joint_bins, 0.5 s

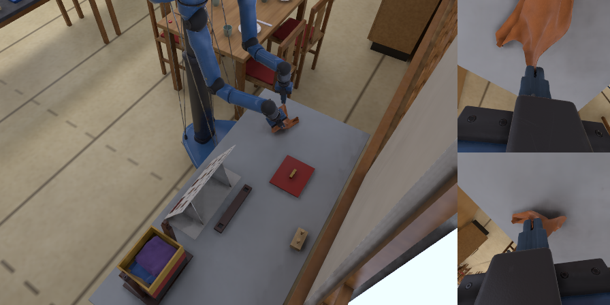R joints 1 10 91 26 -89 34, 546 -124 163, 21 44 -87, -48 -73 -48, 2. L joints -24 4 100 -3 -96 -48, 460 61 143, 15 -1 -99, -93 -33 -14, 2. Torso joints 818. Base. Camera 957 -1233 1531, -33 48 -82, 83 56 0

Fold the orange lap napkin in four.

114 118 163 108 124 197 0 139 127 152 127 117 100 0 128 128 128 128
